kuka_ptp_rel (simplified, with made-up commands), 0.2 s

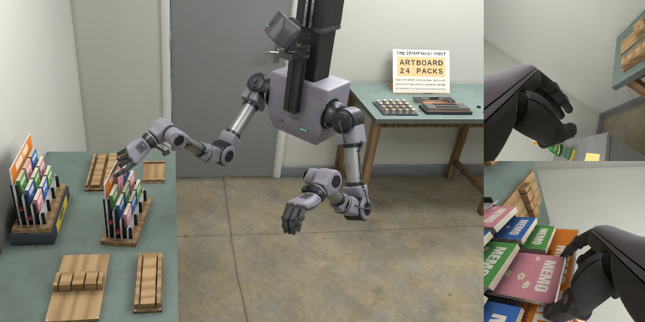R joints 44 -4 85 -11 -63 -54, 738 -301 246, 53 -59 -61, 79 61 11, 47, tips 15 5 125, 24 89 125, 5 45 64, -12 42 58, -28 39 52. L joints 9 26 131 11 -69 0, 539 355 228, 55 22 -80, -83 24 -50, 14, tips 15 -32 124, 22 -62 125, 5 -61 125, -12 -62 122, -31 -63 110. Torso joints 397. Base. Camera 1601 1038 1189, -66 -56 -50, -68 73 6

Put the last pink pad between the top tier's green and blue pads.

R: PTP_REL {A1 -0.58, A2 -0.02, A3 -0.16, A4 -0.07, A5 0.73, A6 0.12}
R: GRIP(31.9)
L: PTP_REL {A1 -0.03, A2 0.06, A3 0.02, A4 0.02, A5 0.01, A6 0.04}
L: GRIP(14.6)
